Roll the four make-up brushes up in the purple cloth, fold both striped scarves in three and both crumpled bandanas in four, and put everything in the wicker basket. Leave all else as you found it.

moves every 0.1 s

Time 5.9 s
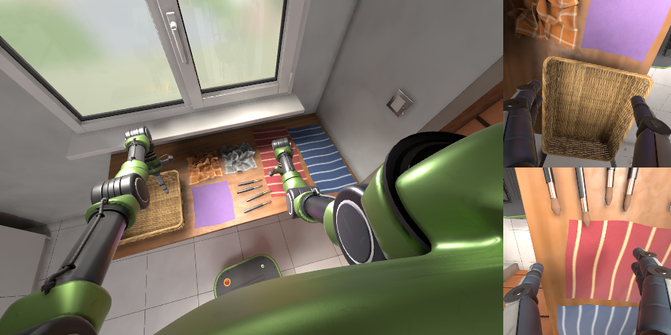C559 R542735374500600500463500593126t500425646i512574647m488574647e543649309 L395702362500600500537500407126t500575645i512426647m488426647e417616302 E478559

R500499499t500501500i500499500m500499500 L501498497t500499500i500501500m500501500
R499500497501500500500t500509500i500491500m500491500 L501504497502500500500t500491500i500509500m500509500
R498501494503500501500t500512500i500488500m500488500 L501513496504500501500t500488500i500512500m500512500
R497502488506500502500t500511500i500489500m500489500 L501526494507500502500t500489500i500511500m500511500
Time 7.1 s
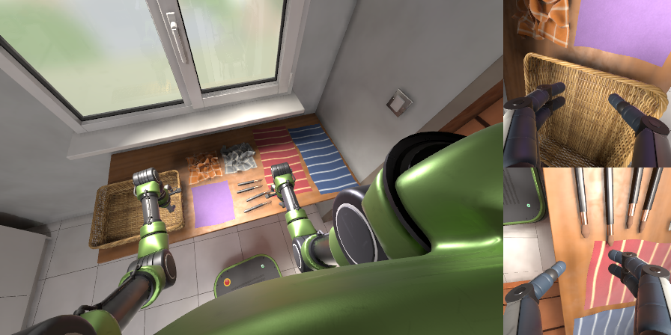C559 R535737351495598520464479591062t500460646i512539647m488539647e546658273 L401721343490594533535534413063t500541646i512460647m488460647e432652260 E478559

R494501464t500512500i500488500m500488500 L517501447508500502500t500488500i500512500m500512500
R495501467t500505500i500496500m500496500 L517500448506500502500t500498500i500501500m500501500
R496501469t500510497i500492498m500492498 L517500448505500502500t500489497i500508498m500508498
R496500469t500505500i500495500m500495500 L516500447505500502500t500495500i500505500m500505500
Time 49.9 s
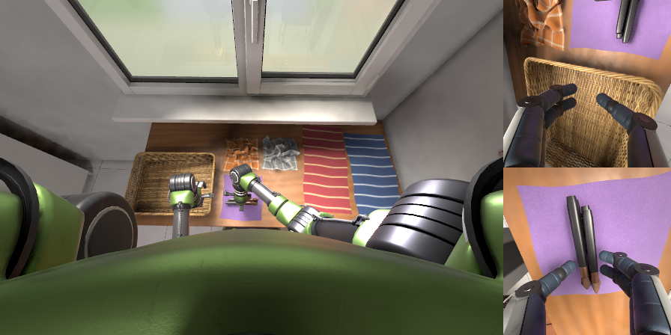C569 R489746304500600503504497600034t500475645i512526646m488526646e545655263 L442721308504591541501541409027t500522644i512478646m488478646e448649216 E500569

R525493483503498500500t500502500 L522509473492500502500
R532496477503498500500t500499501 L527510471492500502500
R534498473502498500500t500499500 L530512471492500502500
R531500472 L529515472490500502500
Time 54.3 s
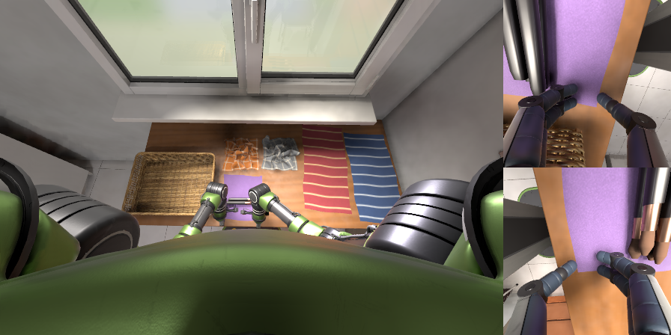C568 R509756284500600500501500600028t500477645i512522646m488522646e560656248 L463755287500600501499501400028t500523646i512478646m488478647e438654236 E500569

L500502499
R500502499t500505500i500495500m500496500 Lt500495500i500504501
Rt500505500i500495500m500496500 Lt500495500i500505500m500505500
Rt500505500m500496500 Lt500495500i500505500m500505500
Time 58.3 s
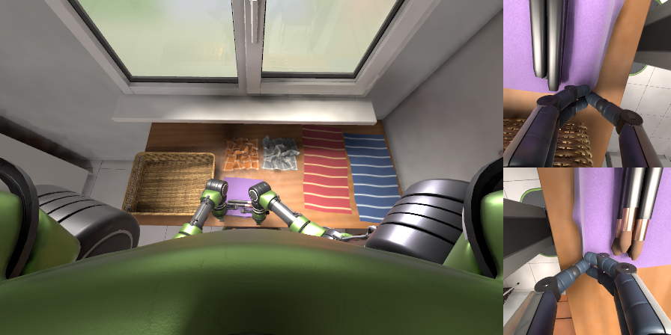C568 R509752284500600500501500600000t500494646i512505647m488504647e561656247 L463752289500600500499500400000t500508645i512495647m488495647e438655236 E500569

R501489509500501500500 L500489509500502500500
R501490511500502500500 L500490510500502500500
R500491512 L499491511500502500500
R500493511500502499500 L499492512500502500500
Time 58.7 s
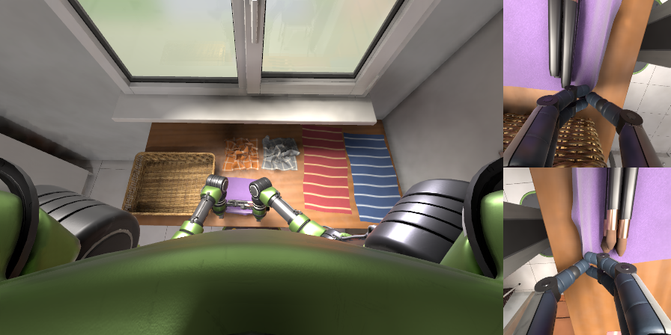C568 R509748289499600499503501600000t500494646i512505647m488504647e560656247 L463748293500600500497500400000t500508645i512495647m488495647e439655237 E500569

R500494510500502499500 L500493511500503500500
R501495509 L500495509
R501496507501502500500 L500496507
R501498504
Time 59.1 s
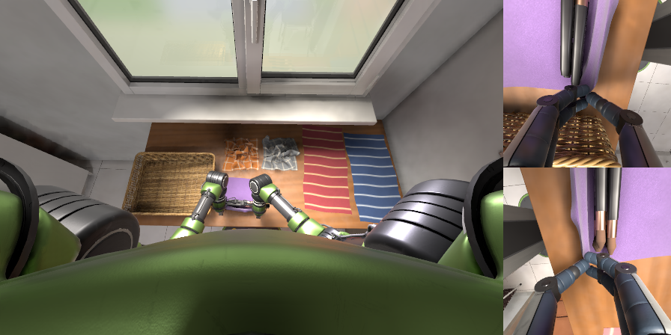C569 R509746291500600500505500600000t500494646i512505647m488504647e559656248 L463746296500600500495500400000t500508645i512495647m488495647e440655239 E500569

hold
hold
hold
R500499501 L500500501500501500500
R500499503 L500499503
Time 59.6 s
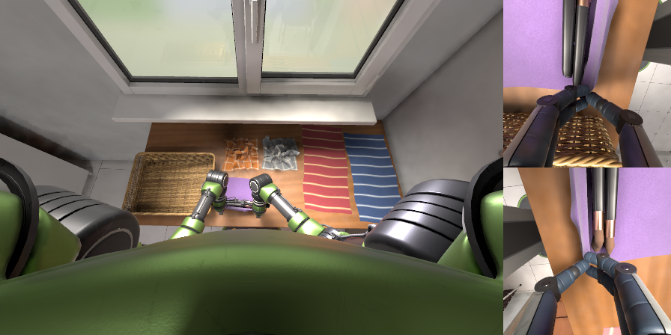C568 R509746292500600500506500600000t500494646i512505647m488504647e559656248 L463746297500600500494500400000t500507645i512495647m488495647e440655240 E500569

R499499505500501500500 L500499505
R499499507 L500499507501501500500
R500499508500502500500 L500500509501502500500
R500499509 L501500510
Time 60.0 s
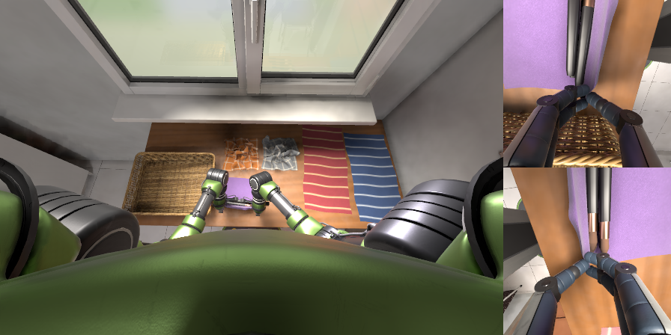C569 R508746295500600500507500600000t500494646i512505647m488504647e558656249 L463746299500600500493500400000t500507645i512495647m488495647e441656241 E500569

R500500510 L501500510500502500500
R500501511500501499500 L500500510
R500501510 L500501510
R500502509500501500500 L500502509500501500500
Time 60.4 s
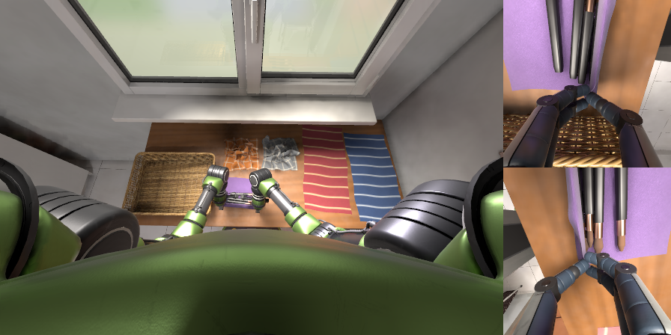C569 R508746298501600499508500600000t500494646i512505647m488504647e556656252 L464746303500600500491500400000t500507645i512495647m488496646e442656244 E500569

R500502507500501500500 L500502507
R500501506 L500501505
hold
L500500501
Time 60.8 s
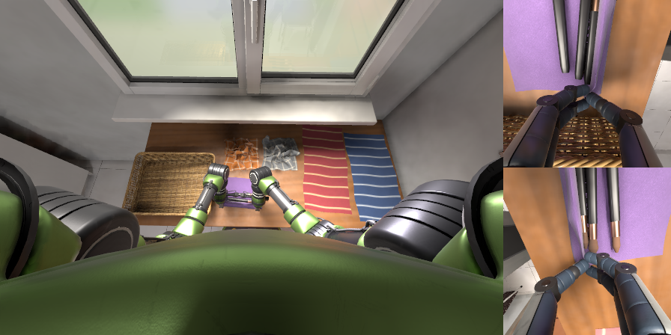C569 R508747300500600499509501600000t500494646i512505647m488504647e555656253 L464747305500600500491500400000t500507645i512495647m488498646e443656247 E500569

hold
hold
hold
hold
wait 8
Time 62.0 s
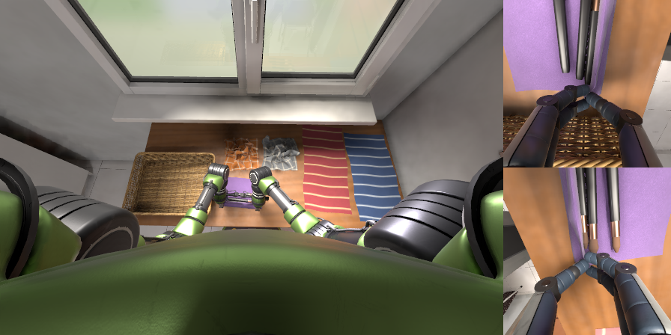C569 R508747300500600499509500600000t500494646i512505647m488504647e555656253 L464747305500600500491500400000t500507645i512495647m488498646e443656247 E500569

hold
hold
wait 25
R500500496 L500500495
R500500492500499500500 L500500491
